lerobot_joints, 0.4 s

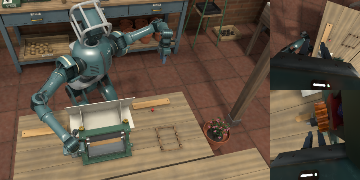R joints 106 60 -120 67 -66 94 -148, 453 -460 105, -27 16 -95, 50 87 0, 18. L joints 129 67 -99 107 -67 111 -76, 377 330 315, 0 0 -100, 87 -49 0, 38. Torso joints 347. Base. Camera 1142 -740 1372, -47 50 -73, 69 72 5
{"right_j1.pos": 106.1, "right_j2.pos": 60.4, "right_j3.pos": -120.4, "right_j4.pos": 67.0, "right_j5.pos": -65.9, "right_j6.pos": 93.9, "right_j7.pos": -147.6, "right_grip.pos": 16, "left_j1.pos": 128.6, "left_j2.pos": 66.5, "left_j3.pos": -98.6, "left_j4.pos": 106.6, "left_j5.pos": -66.9, "left_j6.pos": 111.3, "left_j7.pos": -76.4, "left_grip.pos": 35, "t1.pos": 346.5, "forward.pos": 0.0, "left.pos": 0.0, "turn_left.pos": 0.0}

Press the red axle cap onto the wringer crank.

{"right_j1.pos": 108.5, "right_j2.pos": 58.6, "right_j3.pos": -118.9, "right_j4.pos": 62.9, "right_j5.pos": -65.5, "right_j6.pos": 98.7, "right_j7.pos": -147.8, "right_grip.pos": 16, "left_j1.pos": 128.6, "left_j2.pos": 66.6, "left_j3.pos": -98.6, "left_j4.pos": 106.6, "left_j5.pos": -66.9, "left_j6.pos": 111.3, "left_j7.pos": -76.4, "left_grip.pos": 35, "t1.pos": 346.5, "forward.pos": 0.0, "left.pos": 0.0, "turn_left.pos": 0.0}
